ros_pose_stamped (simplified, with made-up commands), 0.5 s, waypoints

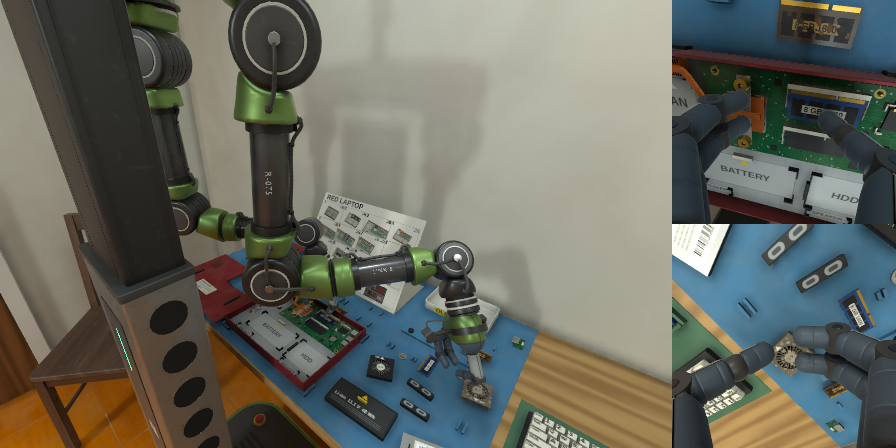R 266 -492 105, 0 0 -100, 50 87 0, 14, tips 0 -16 130, 12 15 131, -12 15 130. L 273 -85 52, 0 20 -98, -1 -98 -20, 57, tips 0 38 145, 12 -37 147, -12 -36 147. Base. Camera -245 -623 652, 68 61 -41, 67 -74 0
right_pose: {position: {x: 0.2660, y: -0.4921, z: 0.1051}, orientation: {x: -0.259, y: -0.966, z: -0.001, w: 0.002}}
right_gripper: {position: 0.0139}
right_thumb: {thumb_x: 0.0000, thumb_y: -0.0159, thumb_z: 0.1295}
right_index: {index_x: 0.0115, index_y: 0.0150, index_z: 0.1306}
right_middle: {middle_x: -0.0115, middle_y: 0.0152, middle_z: 0.1304}
left_pose: {position: {x: 0.2728, y: -0.0847, z: 0.0524}, orientation: {x: -0.995, y: 0.004, z: 0.001, w: 0.098}}
left_gripper: {position: 0.0569}
left_thumb: {thumb_x: 0.0000, thumb_y: 0.0376, thumb_z: 0.1452}
left_index: {index_x: 0.0115, index_y: -0.0369, index_z: 0.1469}
left_middle: {middle_x: -0.0115, middle_y: -0.0359, middle_z: 0.1468}
base: {forward: 0.0000, left: 0.0000, turn_left: 0.000}

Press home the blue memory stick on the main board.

right_pose: {position: {x: 0.2656, y: -0.4920, z: 0.1053}, orientation: {x: -0.259, y: -0.966, z: 0.000, w: 0.002}}
right_thumb: {thumb_x: 0.0000, thumb_y: -0.0160, thumb_z: 0.1295}
right_index: {index_x: 0.0115, index_y: 0.0148, index_z: 0.1304}
right_middle: {middle_x: -0.0115, middle_y: 0.0148, middle_z: 0.1308}
left_pose: {position: {x: 0.2724, y: -0.0810, z: 0.0344}, orientation: {x: -0.994, y: 0.004, z: -0.001, w: 0.112}}
left_gripper: {position: 0.0574}
left_thumb: {thumb_x: 0.0000, thumb_y: 0.0379, thumb_z: 0.1453}
left_index: {index_x: 0.0115, index_y: -0.0373, index_z: 0.1462}
left_middle: {middle_x: -0.0115, middle_y: -0.0362, middle_z: 0.1468}
base: {forward: 0.0000, left: -0.0001, turn_left: 0.000}
